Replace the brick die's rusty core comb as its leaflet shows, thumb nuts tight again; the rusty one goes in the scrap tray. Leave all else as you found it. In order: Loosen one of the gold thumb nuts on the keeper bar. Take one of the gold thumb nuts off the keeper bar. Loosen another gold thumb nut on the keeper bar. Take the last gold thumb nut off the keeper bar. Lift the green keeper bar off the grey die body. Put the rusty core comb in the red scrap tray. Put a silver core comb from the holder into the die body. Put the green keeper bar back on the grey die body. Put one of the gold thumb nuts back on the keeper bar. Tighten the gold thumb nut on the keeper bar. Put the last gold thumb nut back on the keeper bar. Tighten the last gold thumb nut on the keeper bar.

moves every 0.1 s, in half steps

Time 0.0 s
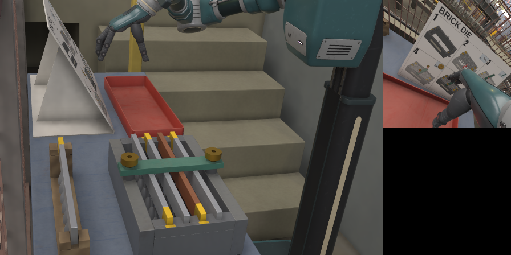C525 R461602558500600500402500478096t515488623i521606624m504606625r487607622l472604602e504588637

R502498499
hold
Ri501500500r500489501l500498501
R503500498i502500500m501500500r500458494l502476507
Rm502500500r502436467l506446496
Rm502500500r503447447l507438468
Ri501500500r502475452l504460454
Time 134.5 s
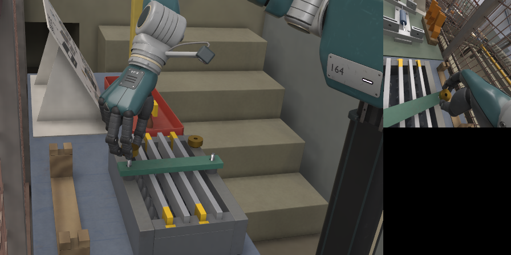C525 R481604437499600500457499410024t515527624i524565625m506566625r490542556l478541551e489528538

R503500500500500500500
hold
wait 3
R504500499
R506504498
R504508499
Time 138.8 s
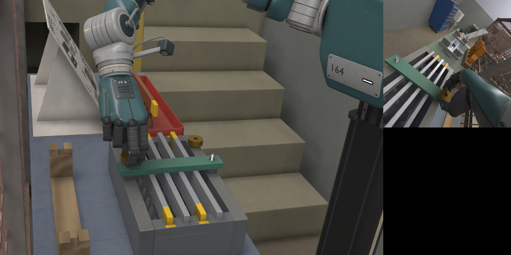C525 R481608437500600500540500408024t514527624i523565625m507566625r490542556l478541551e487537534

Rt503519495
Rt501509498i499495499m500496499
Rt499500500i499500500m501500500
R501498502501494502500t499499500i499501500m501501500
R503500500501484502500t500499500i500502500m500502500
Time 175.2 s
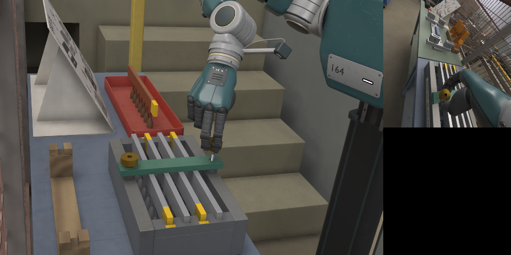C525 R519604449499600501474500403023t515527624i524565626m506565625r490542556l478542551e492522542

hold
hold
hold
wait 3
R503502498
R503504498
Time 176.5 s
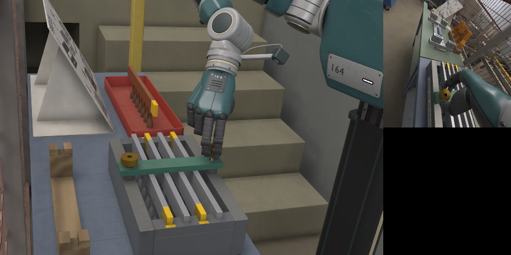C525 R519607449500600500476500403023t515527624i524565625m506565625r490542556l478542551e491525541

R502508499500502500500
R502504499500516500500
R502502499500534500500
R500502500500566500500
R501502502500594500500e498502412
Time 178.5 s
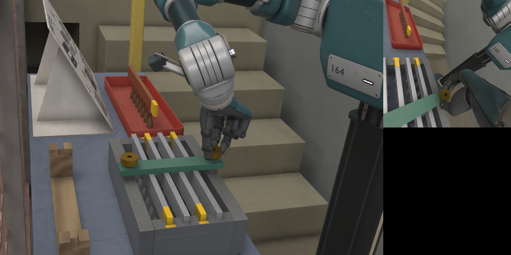C525 R519608449499600500559501581023t515527624i525565626m506565625r490543556l478542551e491539502

R500500500499622498500e475504585
R499500498499622498500
R497500500497620500500
R497500500497620500500
R497500500497620500500e502476605
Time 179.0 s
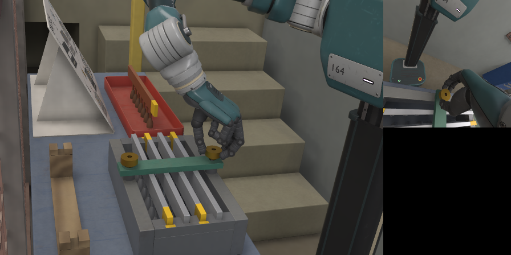C525 R519608449499600501599501484023t515527624i525565626m506566625r490543556l478542551e487538527

R497500500497614500500
R500500500497604500500i497486496
R501498502497582500500
R501498502497544500500
hold
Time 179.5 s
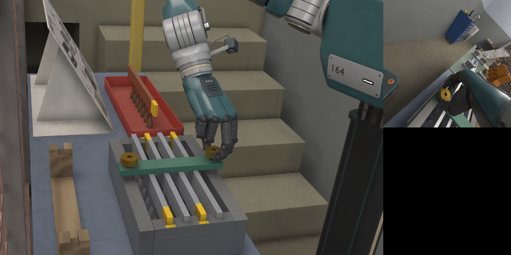C525 R519608450500600500559500419023t516528624i524566626m506566625r490543556l478542551e490528542

R501498502500504500500
hold
hold
R502500499t501513497i498491498m500493498
R502500499501496502500t500502500i500498500m500499500
R501500502501488502500t500499500i500501500m500501500
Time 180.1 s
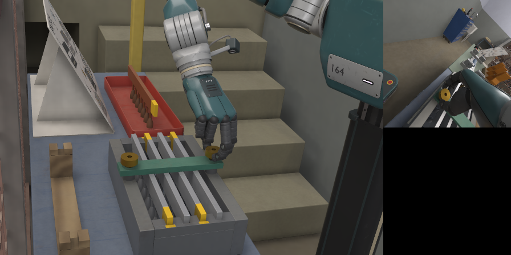C525 R519608450500600500557500418025t516527625i524566626m506566626r490543556l478542551e490528542

R502500503500476500500t500499500i500502500m500502500
R502502503500446500500t500498499i500502499m500502499
R502502503501414502500t500497500i500502500m500502500
R502500503501394502500t499495500i499505499m500504499r500499502l500499502
R504500502500384500500m500504499r500499504l500499503
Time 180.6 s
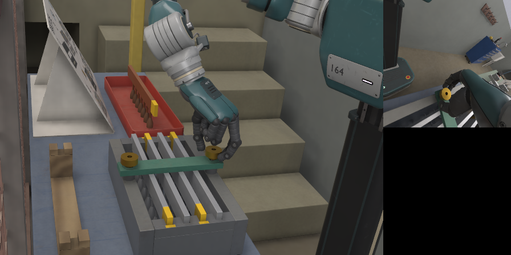C525 R518608450499600500593501464033t516523624i525571626m506571626r490543556l478542551e487537533

R503498500500380500500t499498500i499502499l501498506e502514397
R502498499501380502500m500501500r500499506l501499503
R503498498502380503500i500499500m500499500
R503500498502380503500i500499500r500499505l500500502
R502500496501380502500r500499503
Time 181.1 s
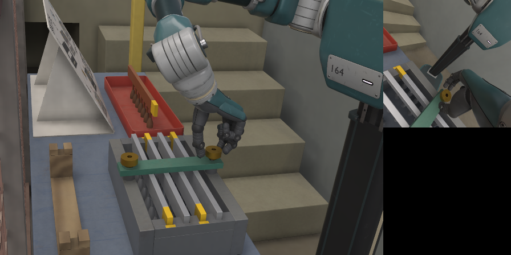C525 R518608450500600499574500568037t515521624i524573625m506573625r490541564l478540556e490540507

R502500496501380502500r500500502e530474426
R502498496501380504500r500500501l500500502e542434432
R502498496501380504500e539432449
R503498498500380503500
R503500498500380503500l501499501e515470489
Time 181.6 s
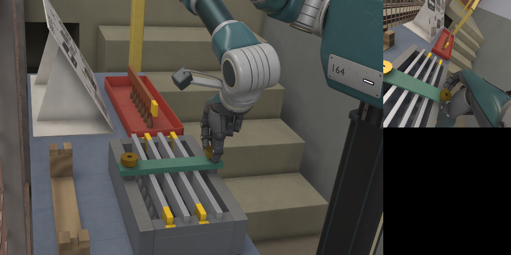C525 R518608449500600500472500596037t515521624i524573625m506573625r490540566l478540559e498529493

R503498498500380503500
R506498498501380502500
R504498499501380502500
R504500499501380502500
R506500501500380500500
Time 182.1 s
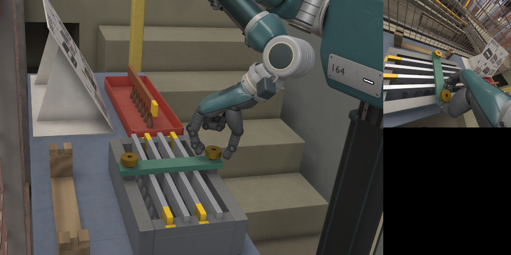C525 R519608449500600500401500517037t515521624i524573625m506573625r490540566l479539560e497522500

R506500501498382501500
R504500502498382501500
R504498502500380500500
R502498503500384500500e490506631
R500498503498392501500
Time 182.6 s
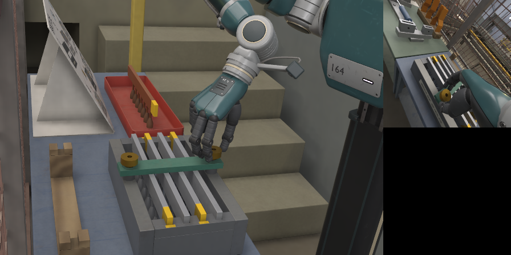C525 R520608449500600501433501426037t515521624i524573625m506573625r490540566l479539560e491521529

R500498500497416500500
R499498498497456500500
R500498497
hold
hold
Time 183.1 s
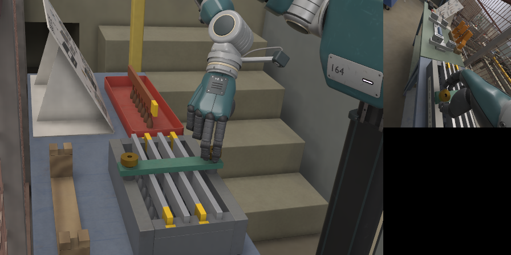C525 R519608449499600500476500403037t515521624i524573625m506573625r490540566l479539560e492521539

Rt500505500i500496500m500496500
Re498510504
Ri500496500m500496500
R503500500502502499500t500499500i500496500m500496500e494516509
Ri500496500m500496500e494520509
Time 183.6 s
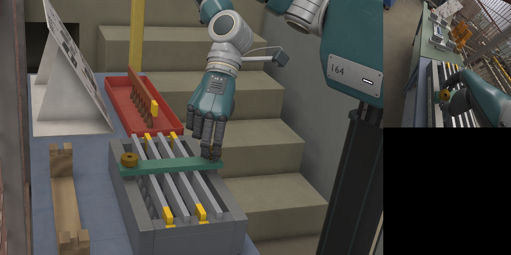C525 R519608450499600500476500403029t515525624i524569625m506569625r490540566l479539560e491523540

R502500499500502500500i500496500m500496500
R502500499498508501500t500504500i500499500m500499500e494520505
R501500502500518500500t501512498i499496499m500497499r500500498l500500498e493524498
R501502502500552500500t501517496i499494498m500495498r500500497
R503502500500586500500i499493498m500494497l501500497
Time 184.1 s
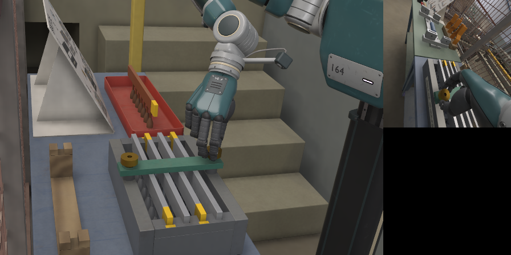C525 R519608450500600500457500410025t515526624i524567625m506566625r490540565l479539558e490528538

R504500499500606500500t501517496i499489497m500491497r500500497e498500392
R504500499500616500500t502519495i498488497m500490497r500500497l501501497
R504500499500620500500t503520494m500489496e522488367
R504500499500622500500t504521494r500500497l500500498
R504500499503622500500m499490496r500500497l500500498e535488395
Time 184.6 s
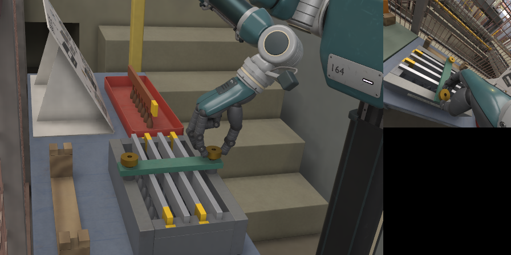C525 R519608450500600499400500492024t514526624i524566625m507565625r490540561l479540555e492528508

R504500499502622499500l500500498
R505500496502622499500
R503500498502620499500r500501498l500501498
R503500498502620499500
R503500498500622500500
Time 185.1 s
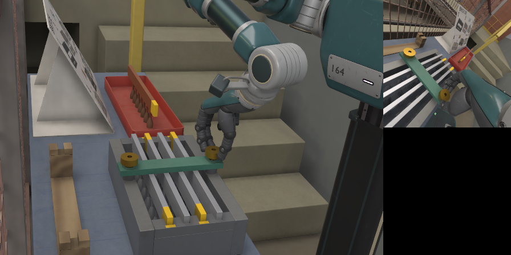C525 R519608450499600500449500586024t514527624i524566625m506565625r490541557l479541552e496533494

R503500498499622498500r499501499l500501499
R502500499499622498500e485518523
R502500499499622498500
R500500500499622498500m500491497r500502499
R500500500499622498500
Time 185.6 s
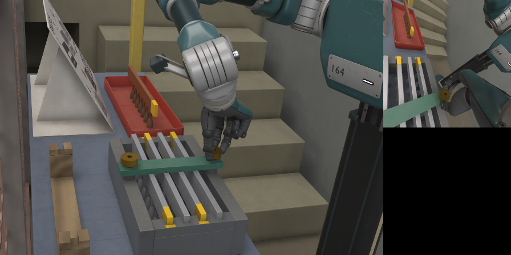C525 R519608449499600500555500583024t514526624i524566625m506565625r490542556l478542551e492538501

R498500501499622498500e476502582
R497500500497622500500
R497500500497622500500t505521493
R497500500497622500500
R496500501497622500500
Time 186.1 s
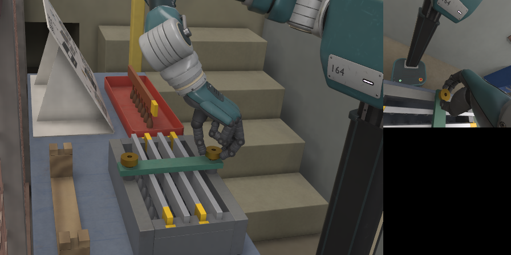C525 R519608449499600501599501487024t514527624i524566626m506566625r490543556l478542551e487537526

R498500501497616500500
R501500502497608500500t504519494i498486496m500489496e518448571
R501500502497588500500
R503500500497548500500
hold
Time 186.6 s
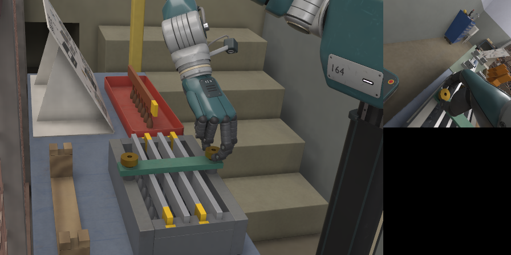C525 R519608450500600500558500418024t515527624i524567626m506566625r490543556l478542551e491526541

hold
Rt503517496i499489497m500491497
R501500502501498502500t501507499i499495499m500496499
R502500503501490502500t500499500i500501500m500501500
R502500503501476502500m500501500
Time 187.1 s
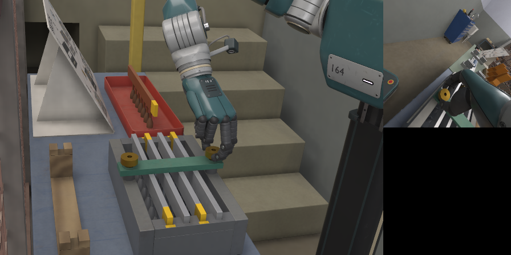C525 R519608449500600500558500419025t515527624i524567626m506566625r490543556l478542551e490526541

R502502503501444502500t500498500i500502500m500502500
R502500503501410502500t500498500i500501500m500502500
R502500503500390500500t500495500i500504500m500504500
R501500502500382500500t500496500i500504499m500503499r500499502l500499501
R503498500500380500500i500502499r500498506l501498505
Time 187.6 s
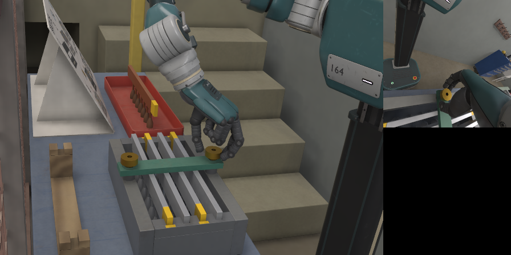C525 R518608450499600500599500487035t515522624i524572626m506572626r490543556l478542551e487537527

R502498499501380502500r500498505l500498504e511506393
R503500498501380502500r500500505l501499506
R502500496501380502500r500499505
R502500496502380503500r500499505l501500504
R502498496501380504500r500499503l500500502e533466426
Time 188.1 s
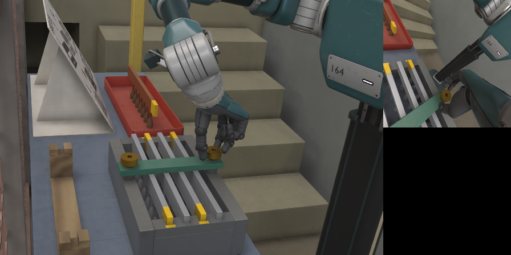C525 R518608450501600499564500577037t515521624i524573625m506573625r490541564l479540558e491539502

R502498496500378503500
R500498497500378503500l500500501
R503500498501380504500
R503498498500380503500
R505498496500380503500e505472506
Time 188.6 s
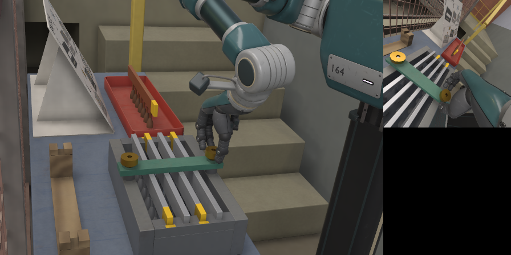C525 R518608449500600500449500586037t515521624i524573625m506573625r490540566l479539560e497532494

R503498498500382503500
R504500499500380503500
R504500499501380502500e486474555
R506500501501380502500
R506500501500382500500
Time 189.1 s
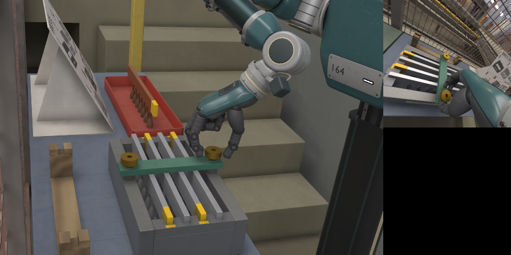C525 R519608449500600500400500492037t515521624i524573625m506573625r490540566l479539560e494525505

R506500501500382500500e478492615
R504498502500380500500
R504498502500384500500e491502630
R500498503497392500500
R498498501497418500500
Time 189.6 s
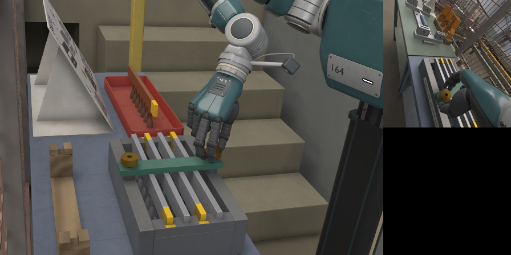C525 R520608450499600501459501409037t515521624i524573625m506573625r490540566l479539560e491524536

R499498498497460500500
hold
hold
hold
Rt500505500i500496500m500496500
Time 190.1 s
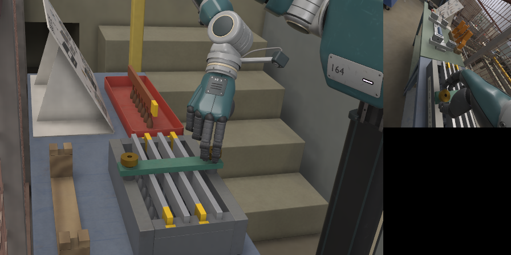C525 R519608449499600500476500403037t515521624i524573625m506573625r490540566l479539560e491523540

hold
R503500500500502500500i500496500m500496500e496514508
Rt500499500i500496500m500496500e494520509
Ri500496500m500496500
R503500498500502500500i500496500m500496500
